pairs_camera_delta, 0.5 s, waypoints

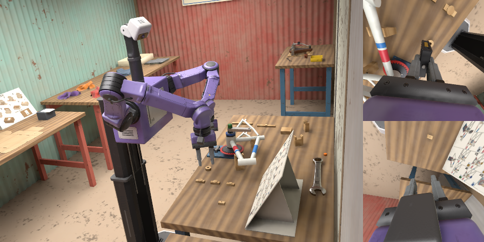R 99 162 1380, 13 93 35, 99 -14 0, 39. L 154 115 1833, 13 93 35, -99 10 11, 21. Base. Camera 933, -13 -93 -35

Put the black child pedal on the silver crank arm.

R: position x=+0 y=+0 z=+0 | L: position x=+73 y=-57 z=+10 rotation rx=-6.2 ry=-48.1 rz=-18.1 grip=-21 | base forward=+0 left=+0 turn_left=+0.0
